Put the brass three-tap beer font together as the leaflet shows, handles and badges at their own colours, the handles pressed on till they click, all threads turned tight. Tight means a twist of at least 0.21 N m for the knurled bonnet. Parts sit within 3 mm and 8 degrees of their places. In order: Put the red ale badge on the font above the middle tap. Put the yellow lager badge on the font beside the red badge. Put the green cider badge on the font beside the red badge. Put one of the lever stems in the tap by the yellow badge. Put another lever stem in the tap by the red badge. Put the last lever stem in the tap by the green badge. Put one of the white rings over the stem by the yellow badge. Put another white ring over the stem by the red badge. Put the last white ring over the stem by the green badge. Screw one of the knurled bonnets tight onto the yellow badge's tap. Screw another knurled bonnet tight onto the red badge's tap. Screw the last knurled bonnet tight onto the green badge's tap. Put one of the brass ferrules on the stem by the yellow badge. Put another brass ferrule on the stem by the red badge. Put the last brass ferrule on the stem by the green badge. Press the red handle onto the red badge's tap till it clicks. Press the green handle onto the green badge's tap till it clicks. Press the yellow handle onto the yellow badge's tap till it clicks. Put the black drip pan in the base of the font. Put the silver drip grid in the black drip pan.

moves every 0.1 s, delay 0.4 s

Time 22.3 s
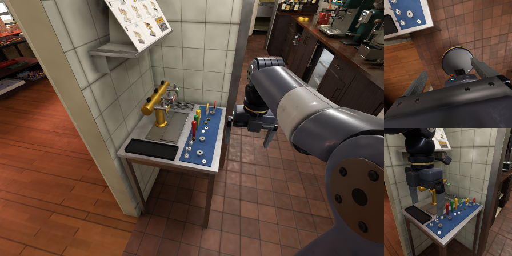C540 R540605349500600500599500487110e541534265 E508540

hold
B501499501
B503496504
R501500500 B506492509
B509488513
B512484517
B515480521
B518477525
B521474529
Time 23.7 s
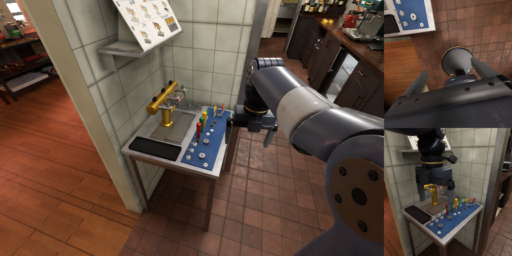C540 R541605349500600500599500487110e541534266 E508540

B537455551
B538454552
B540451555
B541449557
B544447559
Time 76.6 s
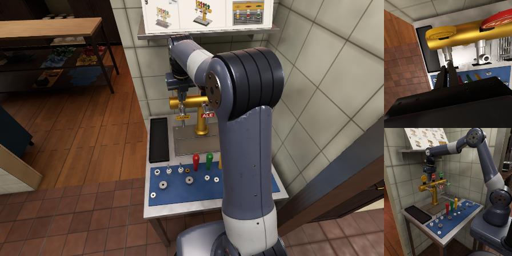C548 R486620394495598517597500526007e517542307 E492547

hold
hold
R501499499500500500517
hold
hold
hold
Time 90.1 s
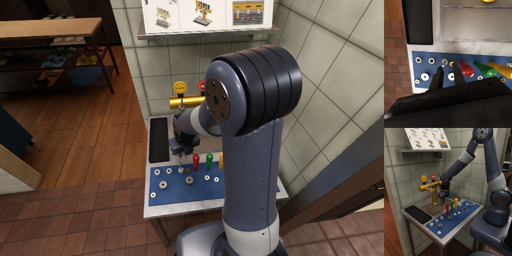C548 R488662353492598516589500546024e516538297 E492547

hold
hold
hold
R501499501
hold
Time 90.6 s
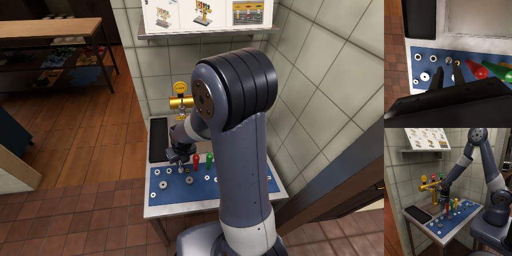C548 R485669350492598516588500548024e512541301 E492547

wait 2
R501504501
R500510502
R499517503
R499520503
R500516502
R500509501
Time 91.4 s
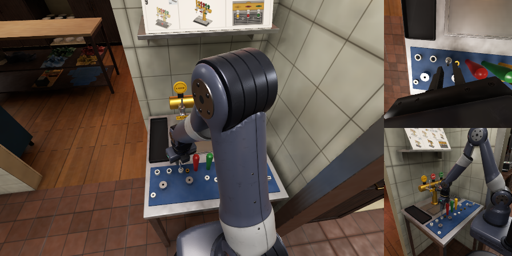C548 R485670350492598516588500548024e512541302 E492547

R500504500
R501501500
hold
R501499500500500500482
hold
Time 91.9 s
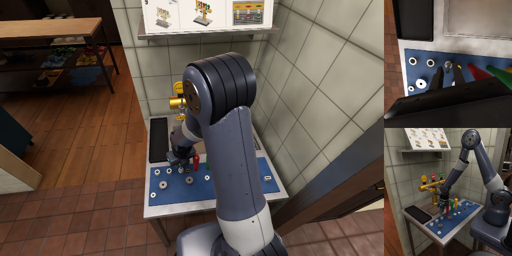C548 R485678351492598515588500548024e509545308 E492547

hold
hold
hold
hold
R501494499500500500497
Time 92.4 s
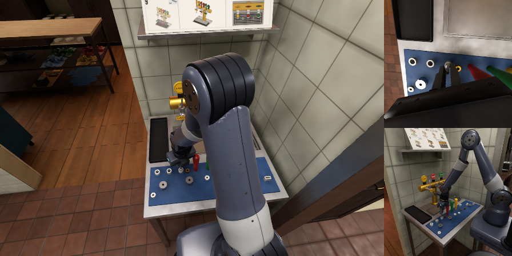C548 R485678352492598516588500548009e508546309 E492547

R502488500
R506479503500501500500
R511472508500502500500
R519466514500504500500
R524464519500506500500
R528464521500507500500
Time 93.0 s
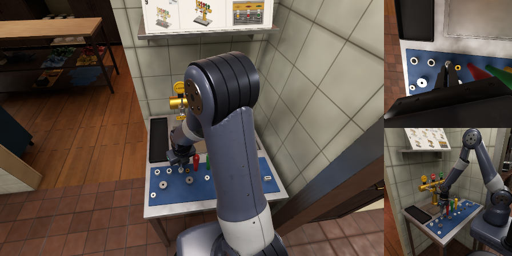C548 R485675352492598515588500548006e510544307 E492547

R529464522500507500500
R529464522500507500500
R529463523500507500500
R529463523500507499500
R529463522500507499500
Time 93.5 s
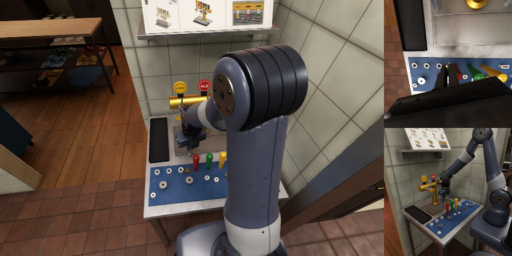C548 R496657361493598516592500540006e519538298 E492547

R529464522501507500500
R529464522501507500500
R528464522500507500500
R528464522500506499500
R529464522500506499500
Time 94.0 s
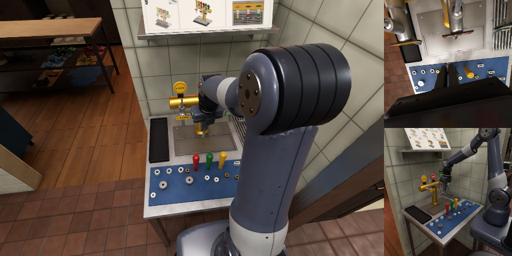C548 R511637374495599516596500527006e527535294 E492547

R530465523500507500500
R530474523500508500500
R531483524500508500500
R528495525500507500500
R523503525501505500500
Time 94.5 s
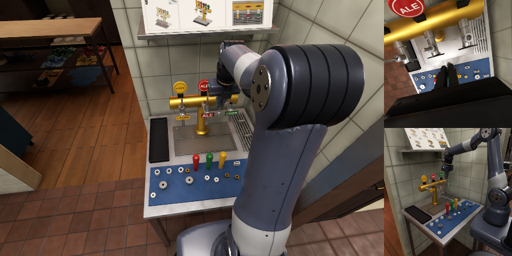C548 R526618386497598517599500515006e531536295 E492547

R513505519501503499500
R504502511
R500500505
R500499502500500500500
hold
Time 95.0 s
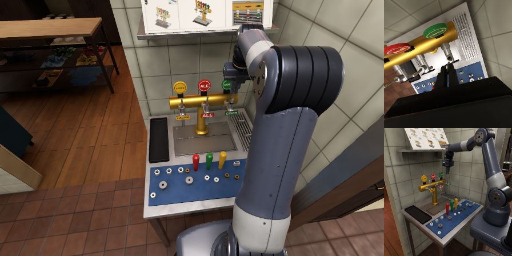C548 R540613400499598517600500503006e535540305 E492547

hold
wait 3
R500500498
hold
hold
hold
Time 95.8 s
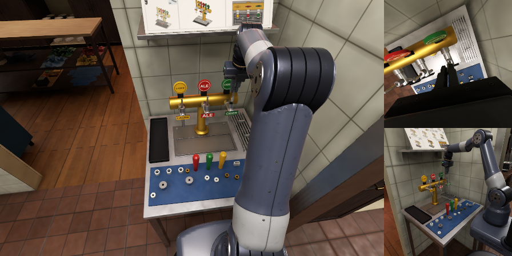C548 R540613402500598517600500503006e536542309 E492547

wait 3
R501502499
R500505500
R500507500
R500508500
R501507500
R500505499
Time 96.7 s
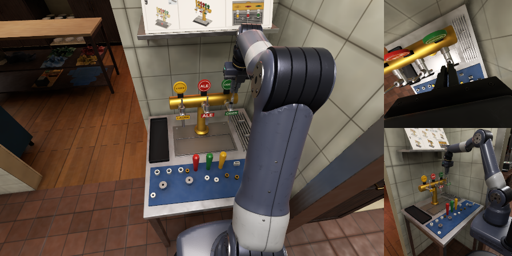C548 R540614402500598517600500503006e536542309 E492547

R500503499
hold
hold
hold
R501501499
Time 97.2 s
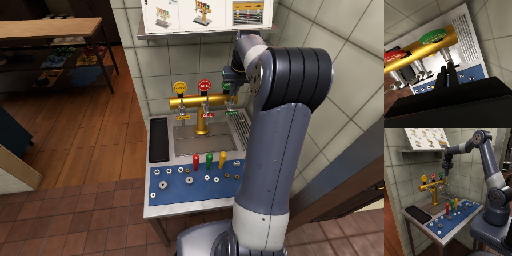C548 R540618402500598517600500503006e536543310 E492547

R501504499
R500507499
R500508499
R500506499
R501503499
hold
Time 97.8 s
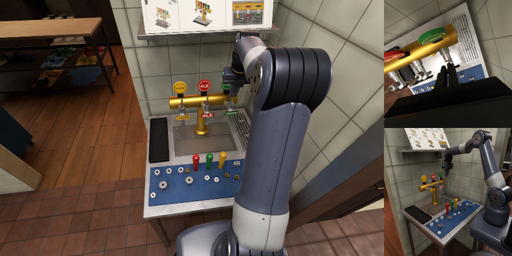C548 R540620402500598517600500503006e536543310 E492547

hold
R500499499
hold
R500499499500500500518
hold
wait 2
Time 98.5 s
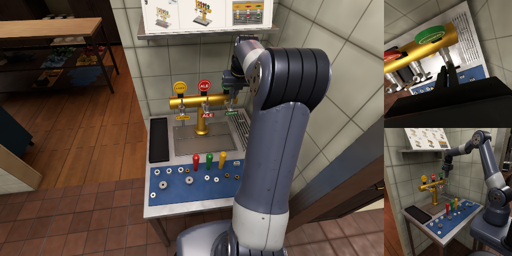C548 R540622402500598517600500503006e536543310 E492547

hold
hold
hold
hold
hold
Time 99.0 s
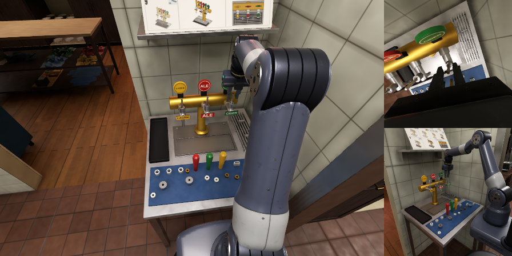C548 R540622402500599517600500503024e536543310 E492547

hold
hold
hold
hold
hold
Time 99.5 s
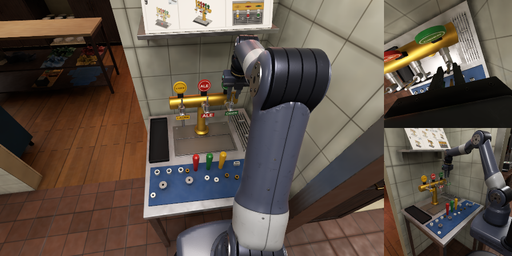C548 R540622402500599517600500503024e536543310 E492547

R500499492
R500498485500500500509
R496499475501499500500
R490503468500497500500
R480511466500494500500
R472519468500491500500
R467523469500489500500
R466523469500489501500
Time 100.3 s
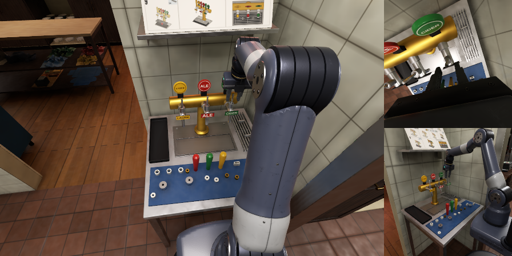C548 R540622396500598518600500503033e535540305 E492547

R465524469499489501500
R465524469499489500500
R465523470500489500500
R465523470500489501500
R465524469500489501500
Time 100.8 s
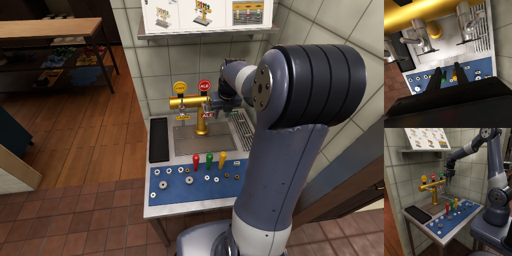C548 R525632379497598518598500519033e531535294 E492547

R465525469500489500500
R465524469500489500500
R466523470500489501500
R465524470499489501500
R465524470499489500500
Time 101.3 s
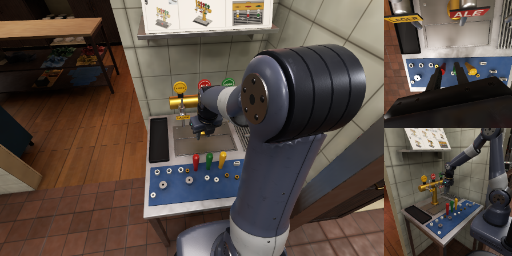C548 R506645363493598516592500539033e526534289 E492547

R466524470500489500500
R465524469500489501500
R466524470500489501500
R466524469499489501500
R465524469499489501500
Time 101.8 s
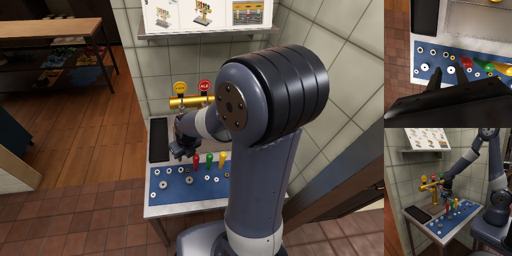C548 R485660344490599514581499559033e516536291 E492547

R467523471500490501500
R470524474500491500500
R476522480500493500500
R485518488500495501500
R494511495
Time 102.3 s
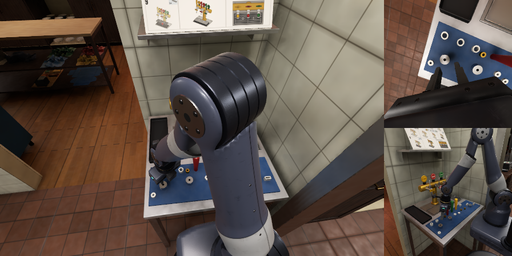C548 R469672329488599512569500573033e505540293 E492547

R499505499
R500502500
hold
hold
hold
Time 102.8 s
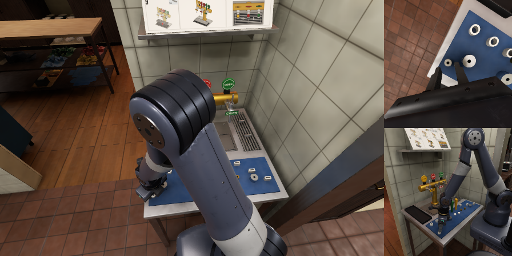C548 R458682320486598511560500580033e492546295 E492547

hold
hold
R502499501
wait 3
R501503500
R500508501
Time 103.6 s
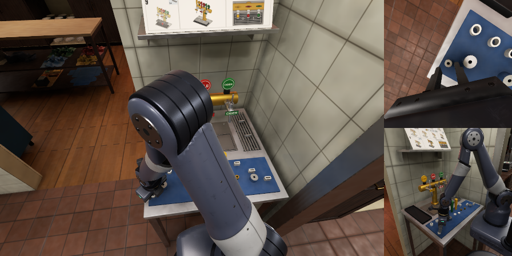C548 R458683320486598511560500580033e491547296 E492547

R499513502
R499515502
R500511502
R500507501
hold
hold
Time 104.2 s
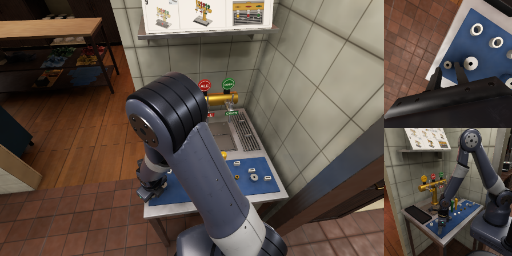C548 R458686321486598510560500580033e489549298 E492547

hold
R501500500500500500481
hold
R501499500
hold
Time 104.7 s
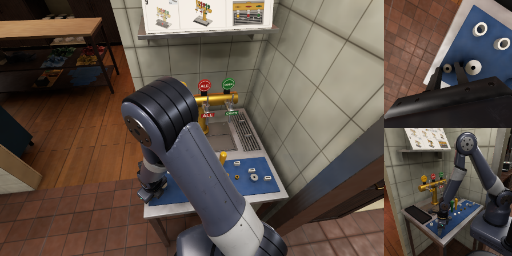C548 R457690322486598511560500580033e486552300 E492547

hold
R501500500500500500492
hold
hold
R501499499
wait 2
R502493500
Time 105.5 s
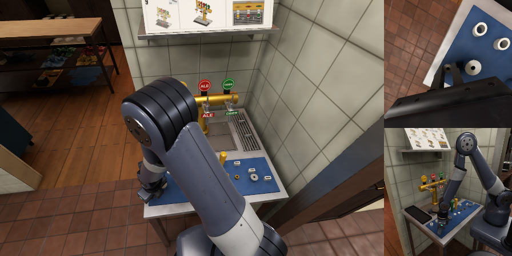C548 R457690322486598511560500580020e486552300 E492547

R503485501500501500500
R505471502500503500500
R508459504500504500500
R511451506500505500500
R513449509500506500500
R514454516500507500500
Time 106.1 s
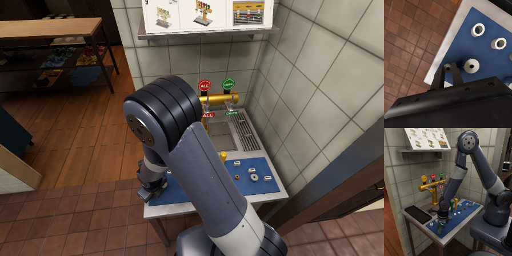C548 R458687322486598511560500580020e489550298 E492547

R515459525500508500500
R516464534500509500500
R516467538500510499500
R516468540500510499500
R516467541500510500500
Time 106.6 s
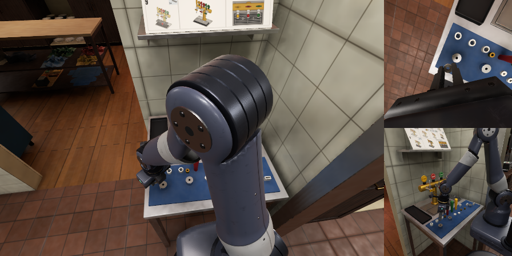C548 R463663327487598512568500573020e508537287 E492547

R517467541500510500500
R517467541501511500500
R516468540501511500500
R516468540500510500500
R516468540500510499500
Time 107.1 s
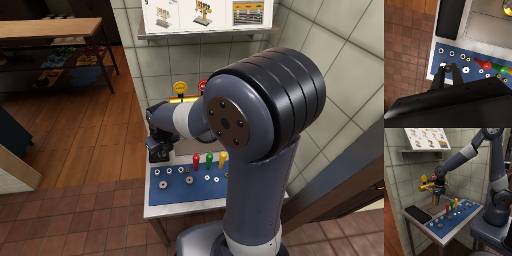C548 R471644347489599513580501560020e517534286 E492547

R516467540501510499500
R516468539501510500500
R516469539500509500500
R514472538500508500500
R511477534501507500500
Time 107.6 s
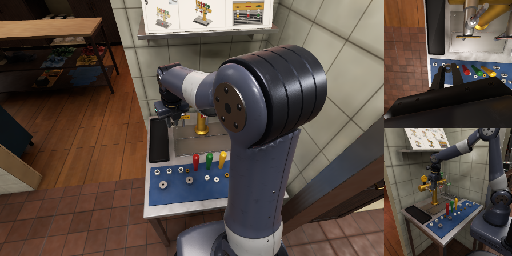C548 R479627369492599515590500543020e519535291 E492547

R506487524501504500500
R502494514500502500500
R500498506
R500499502
hold
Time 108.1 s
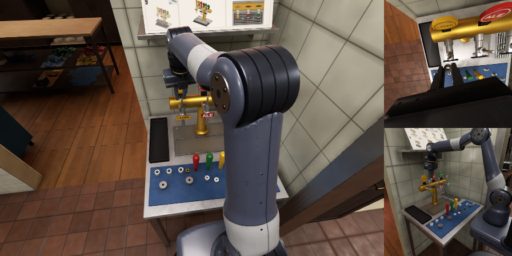C548 R486611389495599516596500528020e519540302 E492547

hold
hold
hold
hold
R501500498
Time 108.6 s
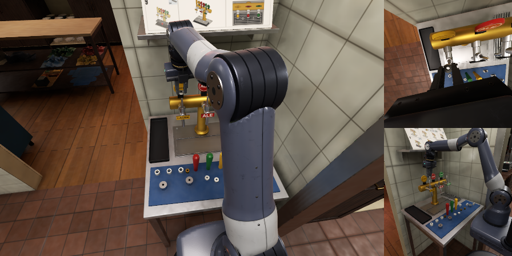C548 R486610394495599516597500526020e518542305 E492547

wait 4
R501499499
hold
hold
R501502499
R501506499
R501510500
R501513499
R501512499
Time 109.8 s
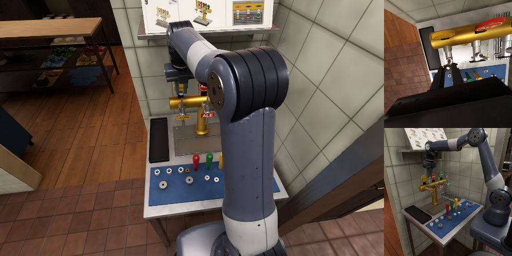C548 R486610393495599516597500526020e518541305 E492547

R501509499
R501507499
R501505499
hold
R501500499
